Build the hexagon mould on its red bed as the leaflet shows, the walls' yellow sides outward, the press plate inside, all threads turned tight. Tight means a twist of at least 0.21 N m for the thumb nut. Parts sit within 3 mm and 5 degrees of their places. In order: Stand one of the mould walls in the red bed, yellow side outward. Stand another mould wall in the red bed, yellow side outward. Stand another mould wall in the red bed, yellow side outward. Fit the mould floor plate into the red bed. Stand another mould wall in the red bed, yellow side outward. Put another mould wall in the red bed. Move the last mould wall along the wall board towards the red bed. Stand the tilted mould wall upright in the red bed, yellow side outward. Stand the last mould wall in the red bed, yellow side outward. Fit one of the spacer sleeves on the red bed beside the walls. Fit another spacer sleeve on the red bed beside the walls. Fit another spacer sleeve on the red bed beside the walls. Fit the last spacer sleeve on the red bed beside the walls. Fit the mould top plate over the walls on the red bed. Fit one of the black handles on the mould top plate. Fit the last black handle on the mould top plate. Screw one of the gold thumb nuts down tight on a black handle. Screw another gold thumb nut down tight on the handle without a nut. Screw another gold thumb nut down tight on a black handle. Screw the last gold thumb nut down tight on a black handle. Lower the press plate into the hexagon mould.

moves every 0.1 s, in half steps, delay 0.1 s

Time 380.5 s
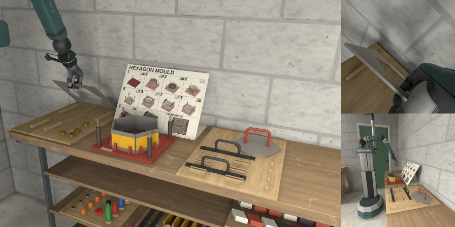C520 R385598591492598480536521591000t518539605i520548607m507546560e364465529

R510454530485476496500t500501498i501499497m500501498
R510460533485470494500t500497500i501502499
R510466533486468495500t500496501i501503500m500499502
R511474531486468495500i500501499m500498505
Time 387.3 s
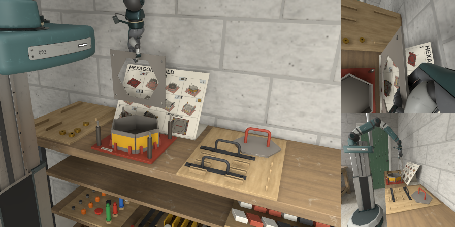C520 R469558550527586457475549584000t517540605i520548608m506546563e440442485

R534492485
R523492490503504500500
R511492496
Rt502510494i503490492
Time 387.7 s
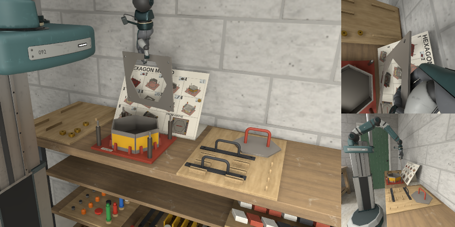C520 R476558548526586457478549585000t518540605i520548608m506546563e443443484

Rt503517488i505481483
Rt502510494i503490491m500499501
R498494499500498500500t503517488i505481483
R498502499500494500500
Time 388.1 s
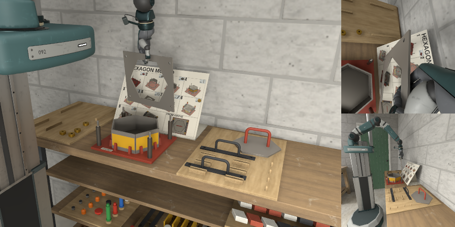C520 R476558547526586457478549584000t517540605i519549608m506545563e443443484

R498512499501488498500
R495520496502484497500m501500500
R495522494501484498500
R492516487501488498500
